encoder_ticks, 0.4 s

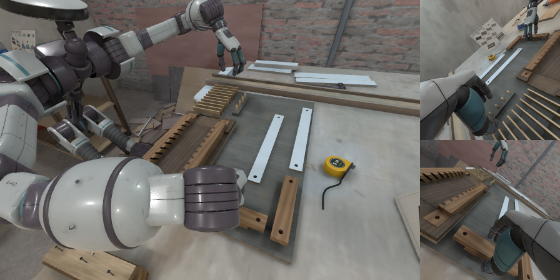R joints 121 37 -75 60 114 -84 -70, 903 -229 57, 1 0 -100, -2 100 0, 56, tips 22 20 153, 30 96 154, 6 97 154. L joints 148 77 -94 119 87 -68 25, 676 345 185, 0 1 -100, -94 33 0, 54, tips 21 -21 153, 29 -95 155, 6 -95 154. Torso joints 257. Base. Camera 1013 -480 525, -38 66 -65, 89 44 -8
3424,2470,1197,2730,3350,1096,1256,56,22,20,153,30,96,154,6,97,154,3730,2929,979,3407,3032,1273,2333,54,21,-21,153,29,-95,155,6,-95,154,257,0,0,2048

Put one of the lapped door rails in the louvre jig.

3413,2471,1200,2732,3345,1102,1251,56,22,20,153,30,96,154,6,96,155,3730,2928,979,3407,3032,1273,2333,54,21,-20,153,30,-95,155,6,-95,154,257,0,0,2048
